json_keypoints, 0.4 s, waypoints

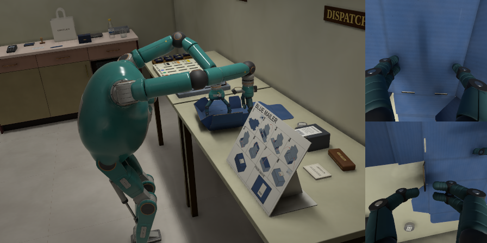R 652 -133 94, 1 9 -100, 1 100 9, 23, tips 0 -21 129, 12 20 131, -12 19 131. L 528 37 19, 1 -11 -99, -100 1 -1, 109, tips 0 64 145, 12 -63 147, -12 -63 147. Base. Camera 137 -1888 879, 9 91 -41, 99 -13 -9
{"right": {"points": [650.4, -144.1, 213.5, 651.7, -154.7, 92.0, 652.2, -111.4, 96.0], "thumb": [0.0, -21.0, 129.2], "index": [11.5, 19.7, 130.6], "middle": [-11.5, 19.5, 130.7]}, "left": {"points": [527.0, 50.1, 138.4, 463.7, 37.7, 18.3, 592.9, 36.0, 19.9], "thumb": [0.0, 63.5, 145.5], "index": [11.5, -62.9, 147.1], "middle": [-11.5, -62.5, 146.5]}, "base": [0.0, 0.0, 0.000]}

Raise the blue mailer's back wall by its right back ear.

{"right": {"points": [654.1, -144.0, 201.3, 653.8, -154.7, 79.8, 654.3, -110.7, 83.9], "thumb": [0.0, -21.6, 129.4], "index": [11.5, 19.5, 130.8], "middle": [-11.5, 19.9, 130.9]}, "left": {"points": [526.4, 50.7, 126.3, 468.2, 38.2, 7.4, 582.7, 35.9, 6.8], "thumb": [0.0, 56.5, 147.5], "index": [11.5, -63.2, 147.0], "middle": [-11.5, -48.1, 150.0]}, "base": [0.2, 0.0, 0.000]}
